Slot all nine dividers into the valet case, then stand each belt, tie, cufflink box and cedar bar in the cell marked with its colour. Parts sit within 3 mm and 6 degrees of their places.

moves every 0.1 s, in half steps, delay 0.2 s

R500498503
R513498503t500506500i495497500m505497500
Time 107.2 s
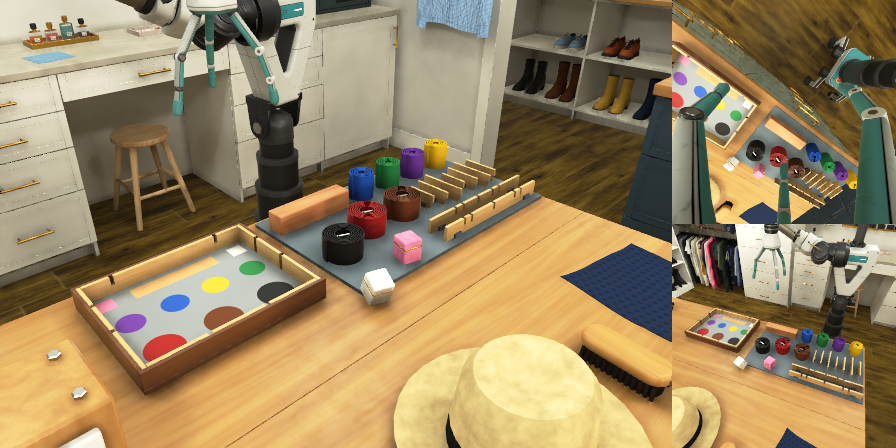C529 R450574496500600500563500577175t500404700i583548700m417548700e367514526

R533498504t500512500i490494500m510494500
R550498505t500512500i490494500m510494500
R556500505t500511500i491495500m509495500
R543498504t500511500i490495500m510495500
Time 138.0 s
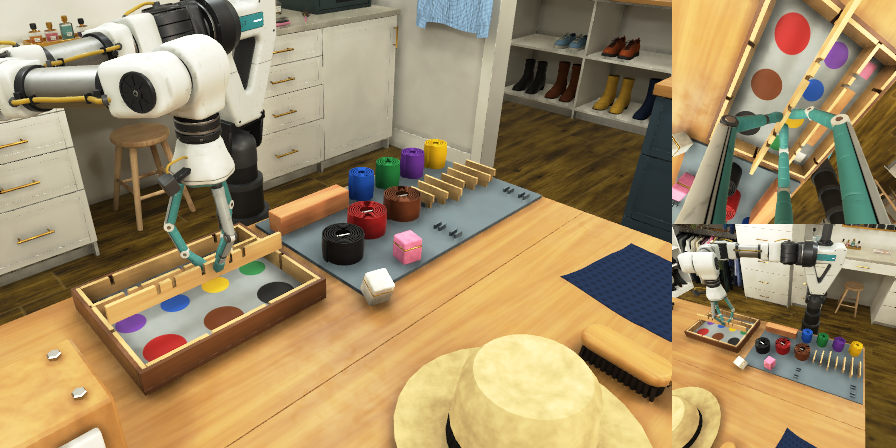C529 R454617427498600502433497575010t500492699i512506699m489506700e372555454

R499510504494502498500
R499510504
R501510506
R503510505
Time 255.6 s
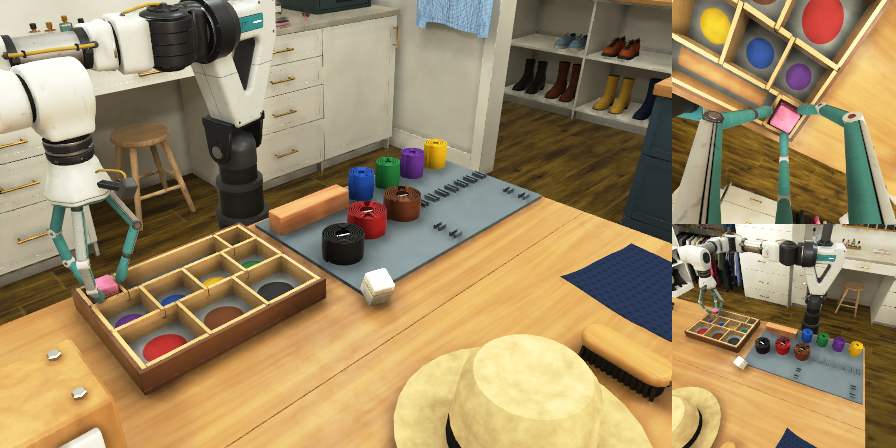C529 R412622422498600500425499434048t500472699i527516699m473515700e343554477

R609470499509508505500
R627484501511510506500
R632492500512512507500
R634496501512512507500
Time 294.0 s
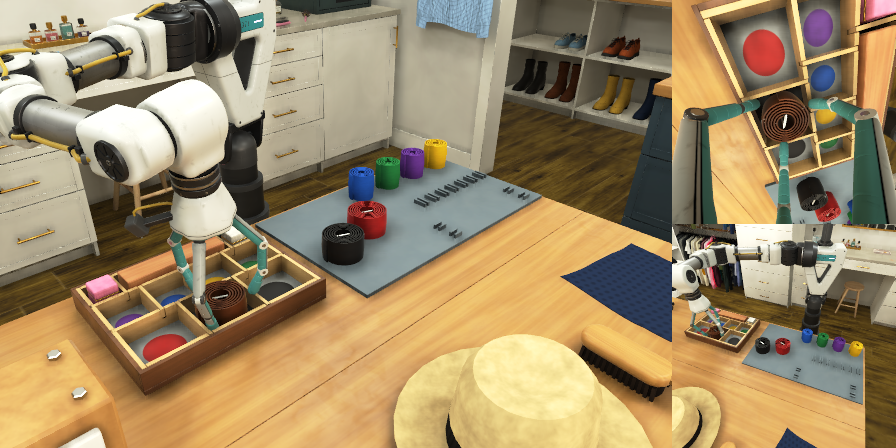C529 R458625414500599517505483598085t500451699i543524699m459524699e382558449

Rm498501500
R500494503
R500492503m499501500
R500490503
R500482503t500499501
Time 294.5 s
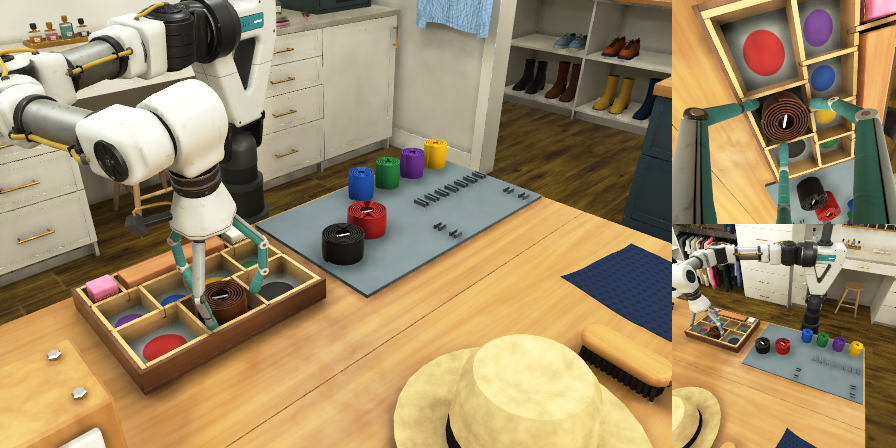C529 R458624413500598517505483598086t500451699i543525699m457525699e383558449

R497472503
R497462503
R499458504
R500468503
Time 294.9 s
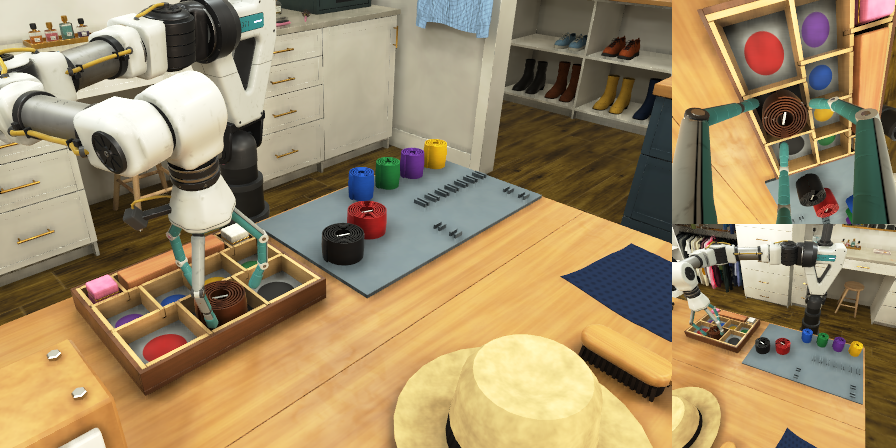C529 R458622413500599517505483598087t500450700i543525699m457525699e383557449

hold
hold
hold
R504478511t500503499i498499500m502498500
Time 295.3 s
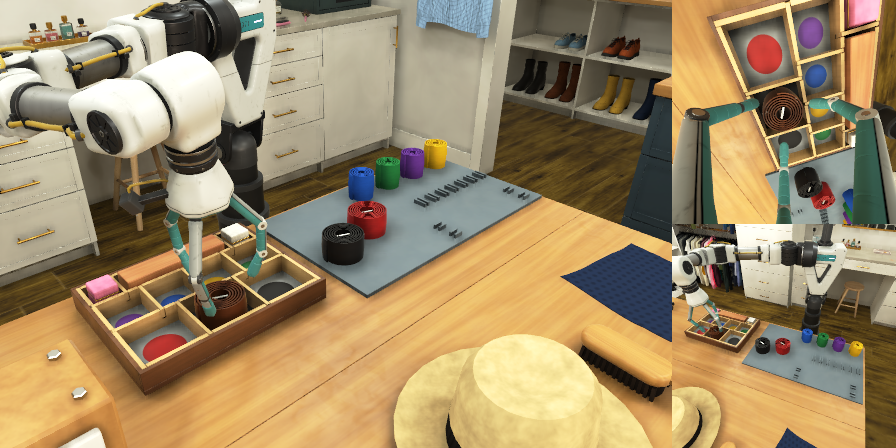C529 R458617413500599517505483598087t500450700i543525699m457525699e383557449

R511460522t500508499i493496500m507496500
R530454551498494499500t500502500i497498500m503498500
R548464581497486500500t500506499i491495499m509495499e514490493
R564478605496480502500t500504500i497498500m503499500e520492491
R569486614494478501500t500505500i496498500m503498500e530492489
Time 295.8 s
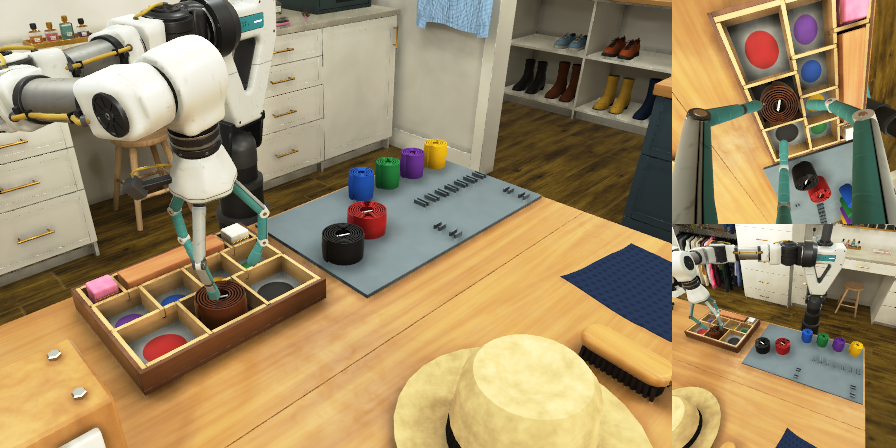C529 R460612417501599517505483598076t500456699i539522699m462522699e384556449

R571492618494476501500t500503500i496498500m504498500
R571494618494476501500t500507499i490494499m510494499
R571496618496476502500t500500501i501500500m500500501
R571498618496476502500t500498501i504502501
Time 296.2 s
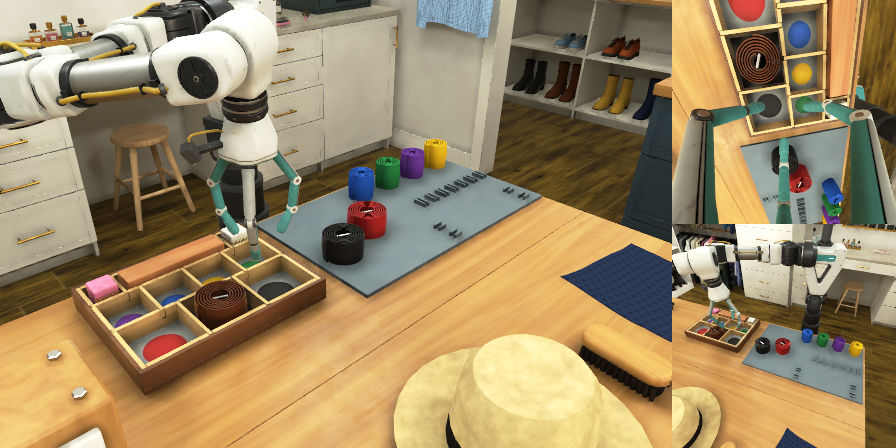C529 R470609433498599514494486599067t500460699i535520699m465520699e389555447

R571498618496476502500
R571498618494476501500m498501500
R571496618494476501500e590494488
R571498618496476499500e600488495
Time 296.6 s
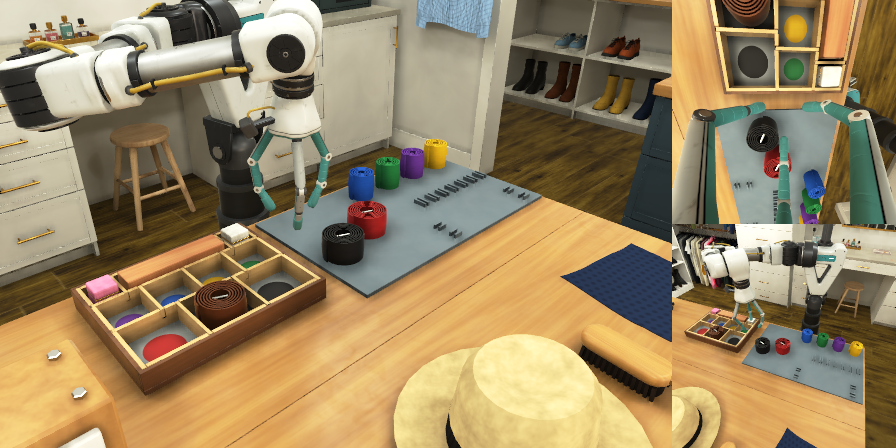C529 R484609456495599509477490597065t500461700i534519700m467519700e402555444

R571496618496476499500
R571498618494476501500
R571498618494476501500
R571498618494476501500
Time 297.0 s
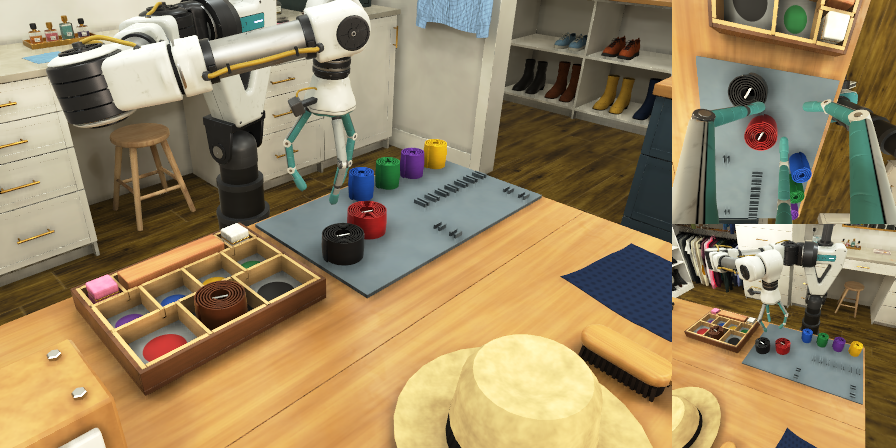C529 R497609477494600504462494592066t500460700i534520700m466520700e421553443

R571498618494476501500
R571498618494476501500e624486538
R571498618496476499500e623478549
R568500618496476499500e615464556
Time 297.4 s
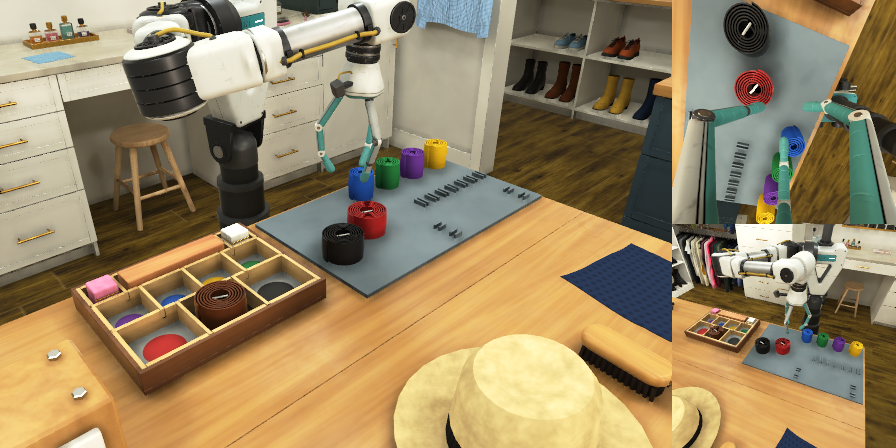C529 R510609497492600499449497586066t500460700i534520700m466520700e445551447

R566504614496478499500e608464563
R561510605497482500500
R547520578497490500500
R529530550
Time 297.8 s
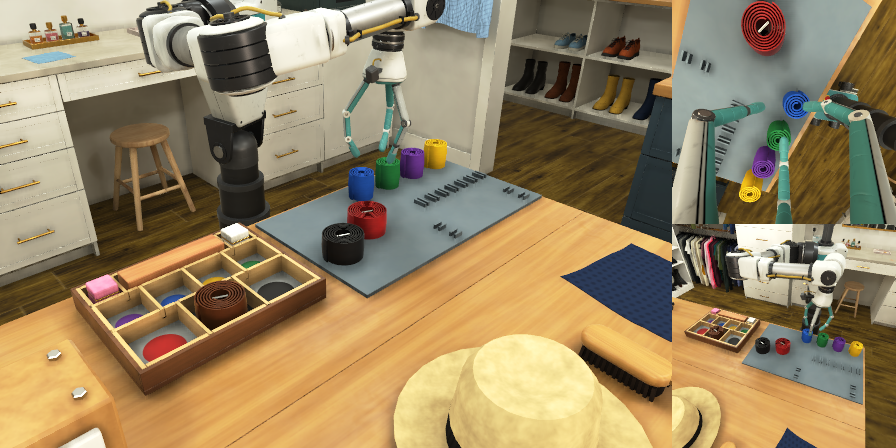C529 R521609516492600495438499578066t500460700i534520700m466520700e468546457

R512524523
hold
hold
hold
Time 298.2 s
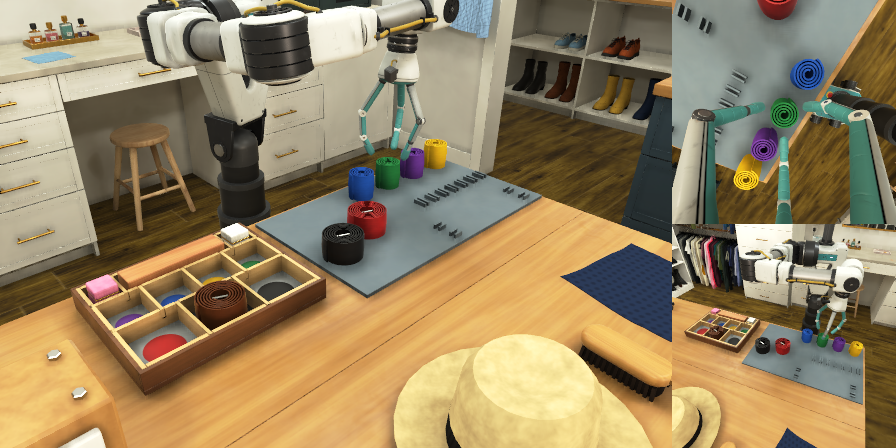C529 R529614529492599493433500575066t500460700i534520700m466520700e479546465

hold
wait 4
R500500503
hold
hold
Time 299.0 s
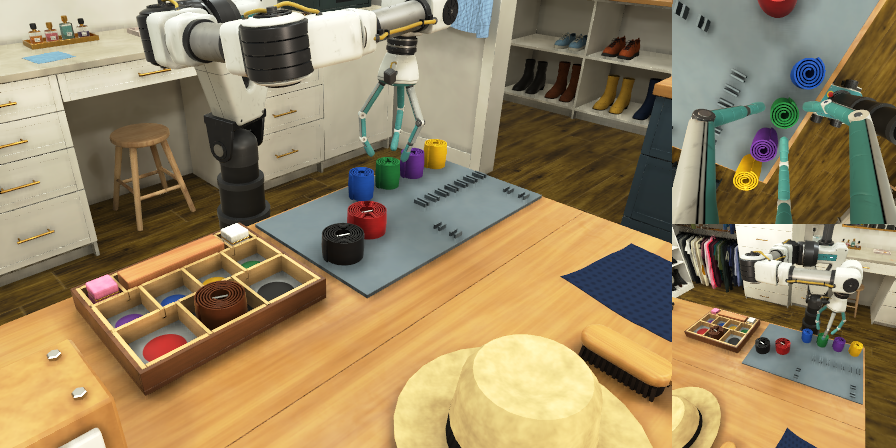C529 R529614529493600493433500575066t500460700i534520700m466520700e479546465

hold
R497516503
R497534503
R497544503
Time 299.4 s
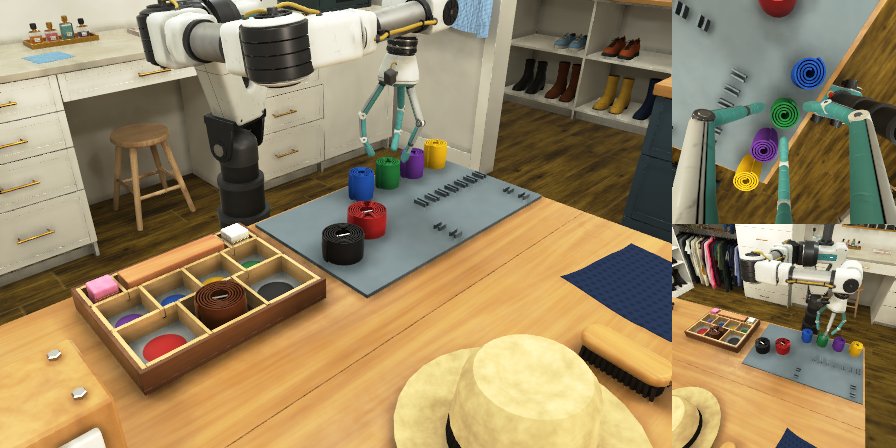C529 R529615529493600493433500575066t500460700i534520700m466520700e479546465

R499540504
R499526504
hold
hold
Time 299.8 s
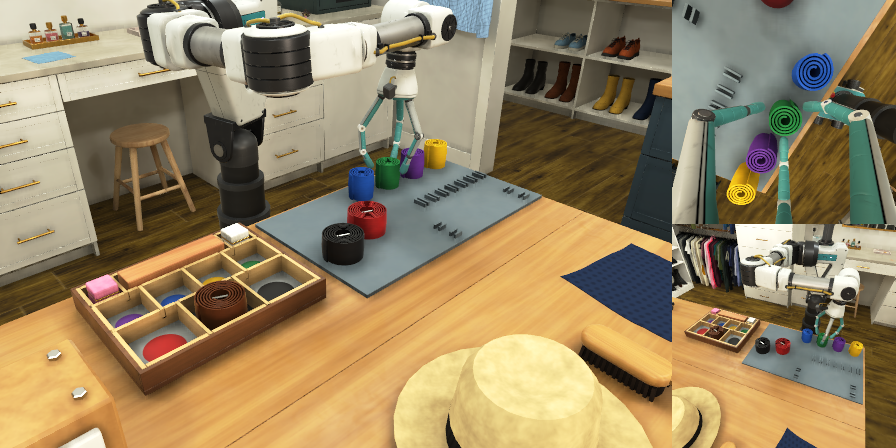C529 R529622529492599493433500575066t500460700i534520700m466520700e479550465

hold
Rt500503500i497499500m503498500
Rt500505500i495497500m505497500
Rt500505500
Rt500505500i495497500m505497500
Rt500505499i494497499m505497499
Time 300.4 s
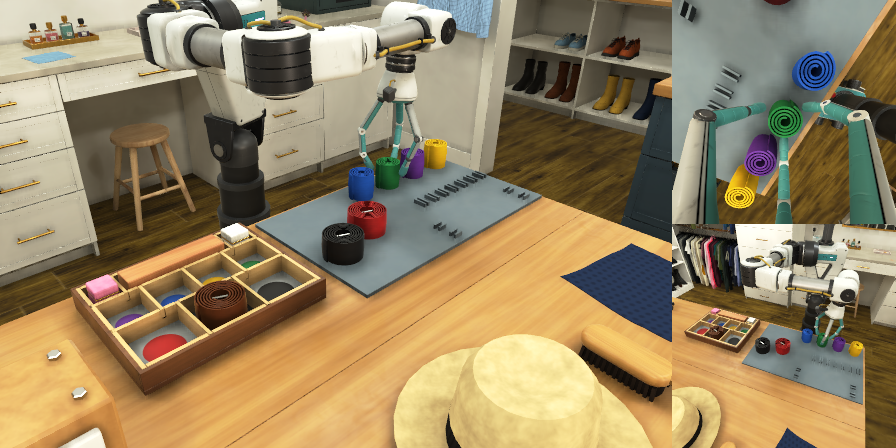C529 R529623529493599493433500575061t500463700i532519700m468518700e479551465

Rt500509498i489494497m511494497
Rt500512497i485491496m515492496
Rt500510498i487492497m513492497
Rt500509498m512493497
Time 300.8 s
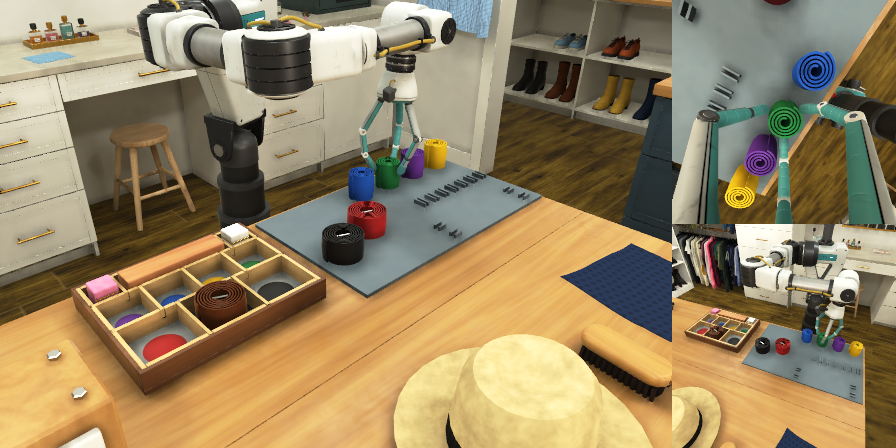C529 R529623529493600493433500575052t500468699i528517700m472516699e479551465

Rt500508498i489493497m511494497
Rt500507499i490494498m510495498
Rt500506499i491494498m509495498
R500494503t500507499i489493497m511494497
R500476503t500509498i488492497m513493497
R499450502i487492497
R494418498m512493497
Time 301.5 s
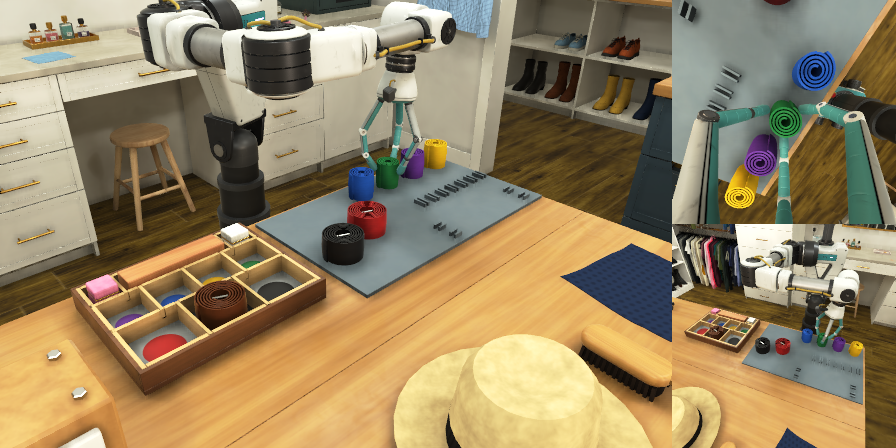C529 R529623529493599493433500575049t500469699i527516699m474515699e479551465

R487398487t500509498
R468398466e455450473
R447412441e424436460
R430436419e397448446
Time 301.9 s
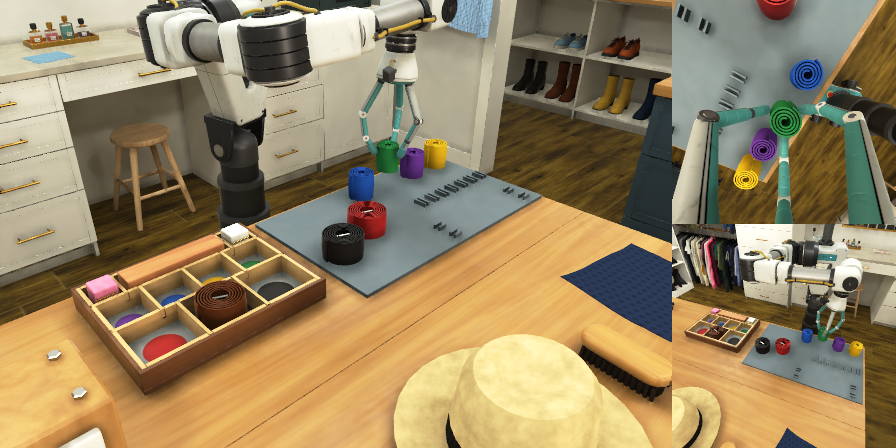C529 R528611528493600493433500575048t500469699i526515699m474515699e478545464

R421456407
R417480403
R418492399
R416496400
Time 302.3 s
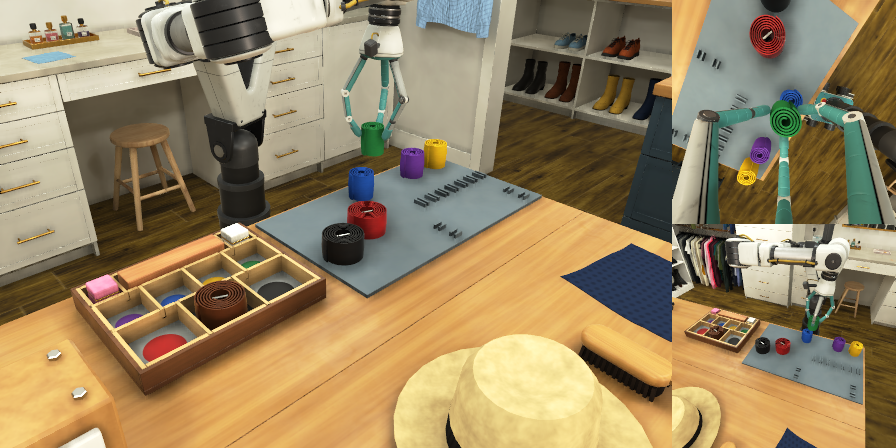C529 R517598515493600493433500575047t500470699i526515699m474515699e462536455

R415498402
R415498402e364518471
R416498400
R415498402
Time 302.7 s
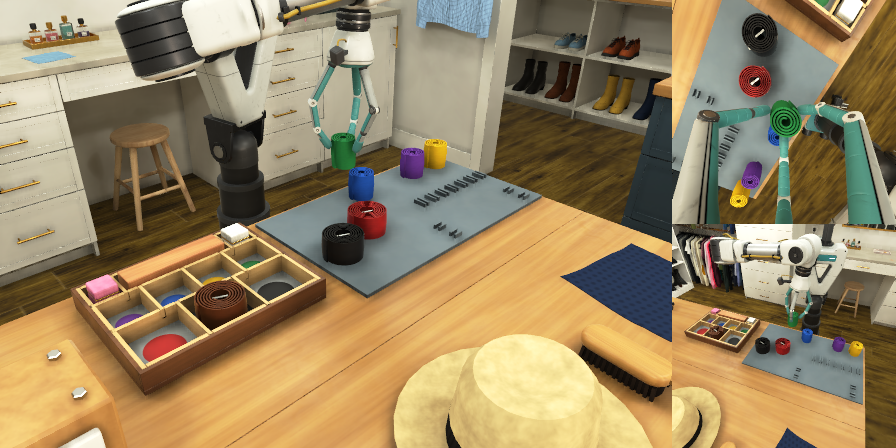C529 R503597496493600494433500575047t500470698i526515699m474515699e439539446

R415498402m512492497
R416500400
R416500400
R418508401
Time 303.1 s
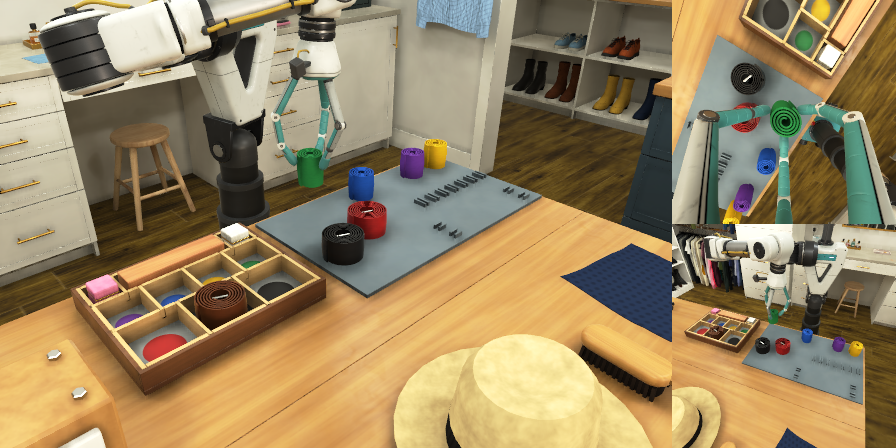C529 R488598477493600494433500575047t500470698i526515699m474515699e415543443

R420518405
R428540415
R441558430
R460564457
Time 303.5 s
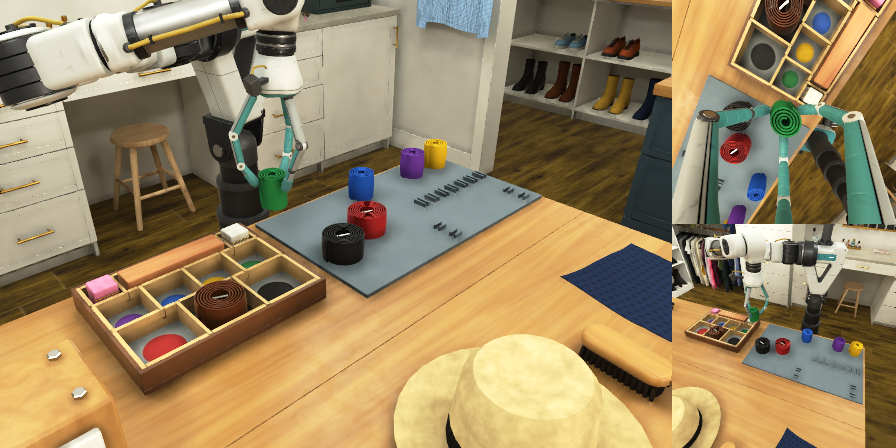C529 R473599458493600494433500575047t500470698i526515699m474514699e394548446

R481558479500500500500
R494536495
R500516503
hold
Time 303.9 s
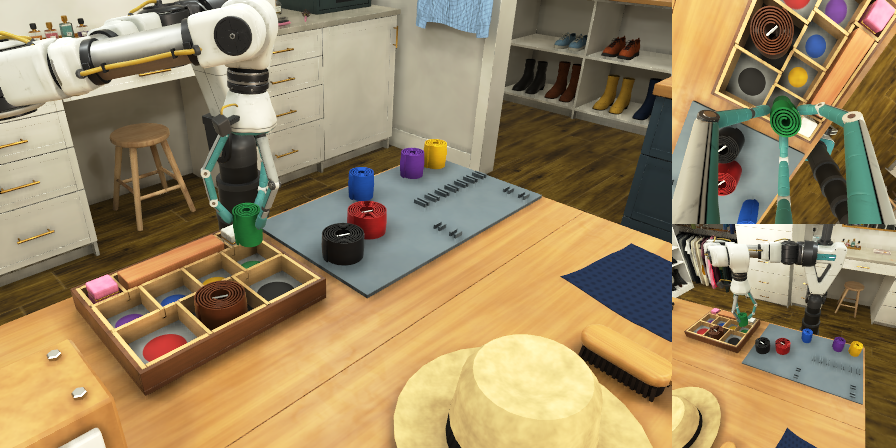C529 R465610448493600494433500575047t500470698i526515699m474514699e383553449

hold
hold
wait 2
R499504502
R499514502
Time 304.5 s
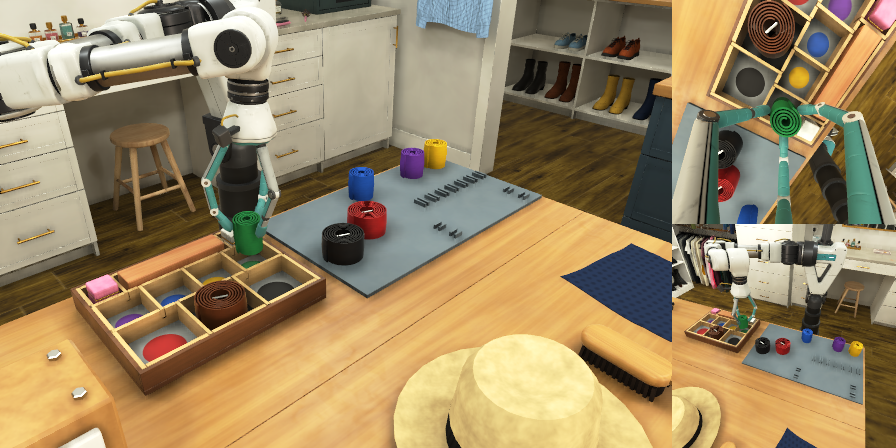C529 R465613448493600494433500575047t500470698i526515699m474514699e383553449

R499526502501502498500
R499532504
R499534504
R499532504
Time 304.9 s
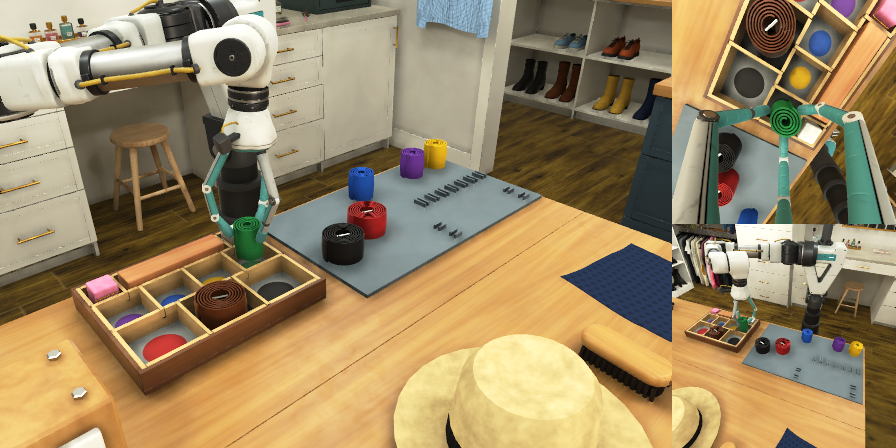C529 R465616448493600494434500575047t500470698i526515699m474514699e382553449

R500526503
R500520503
hold
hold
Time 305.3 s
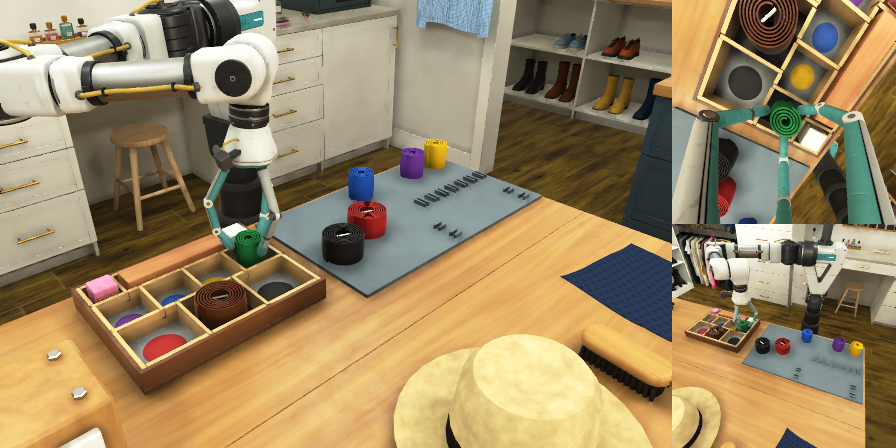C529 R465622448493600495434499575047t500470698i526515699m474514699e381554450

hold
Rt500504499i494496498m506496498
Rt500499500i500500501m500500501
Ri501501500m499501500
Rt500499500i501501500m499501500
Rt500498500i501501500m498501500
Rt500497500i502501500m498501500
Rt500493500i507504500m494504500
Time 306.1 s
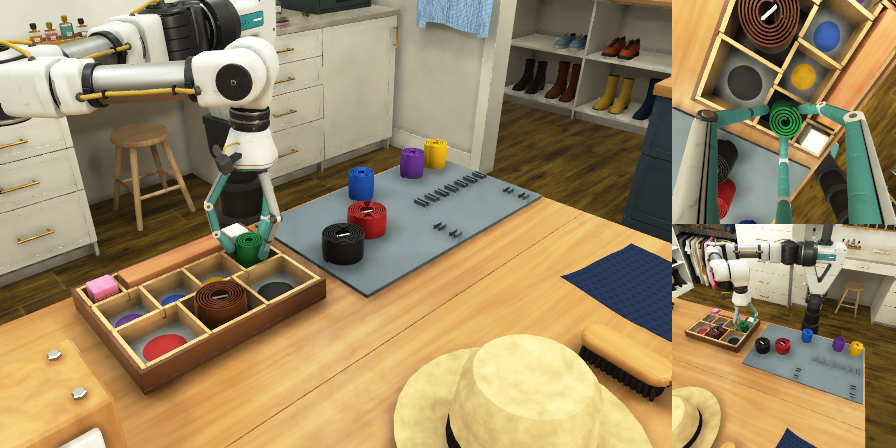C529 R465623448493600495434500575051t500468699i527516699m473515699e381555450

Rt500495501
hold
Ri501501500m496502500
hold
Rm498502501
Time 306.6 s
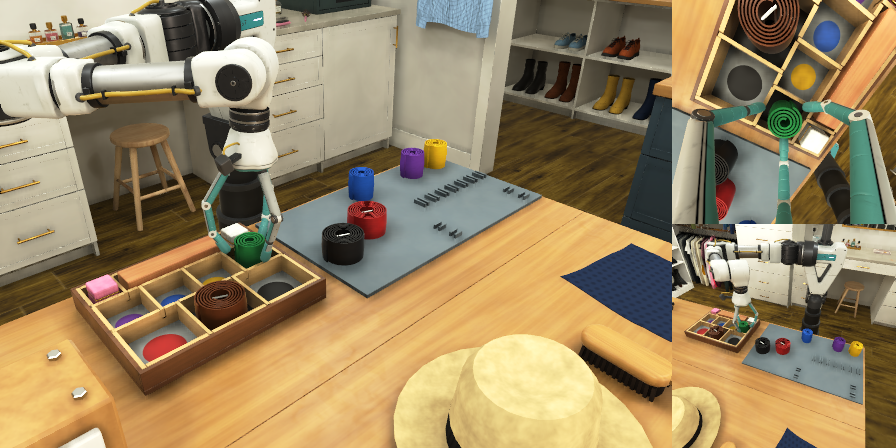C529 R465623448493600495434500575065t500461699i534519699m467519699e381555450

hold
R500496503
R500484503
R499464504
R507444511m500499500
R517430524500498500500e520484491
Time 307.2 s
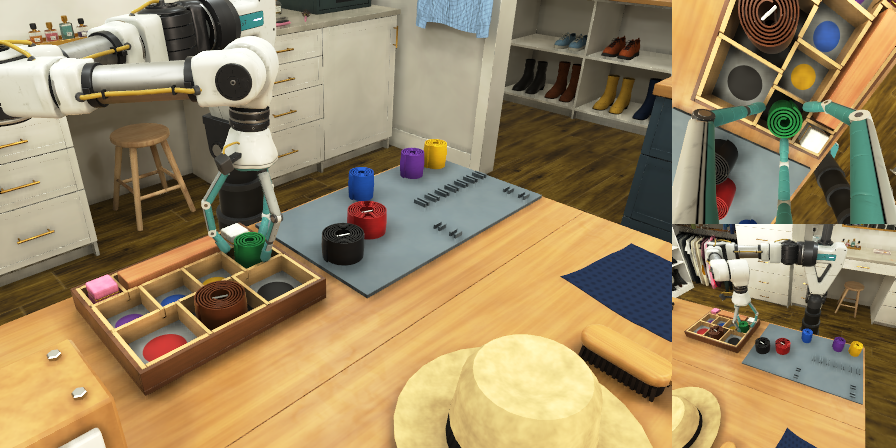C529 R465622448493600495434499575067t500461700i534520699m465521700e381555450

R538438545e542480483
R559458570499496502500m501500499e567478475
R575480588499494502500e590480473
R583490597499492502500e601480475
